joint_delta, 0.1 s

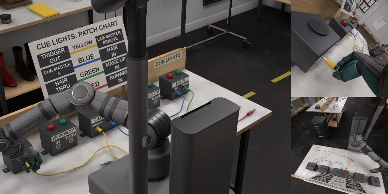R joints -15 76 57 68 106 -100 -15, 434 267 43, 4 4 -100, 0 -100 -4, 9, tips 13 30 104, 18 51 105, 4 51 105. Torso joints 578. Base. Camera -821 787 1120, 65 -56 -51, -65 -76 0

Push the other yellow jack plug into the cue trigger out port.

R497502499495500499499492t500504500i500495500m500495500 B500500500
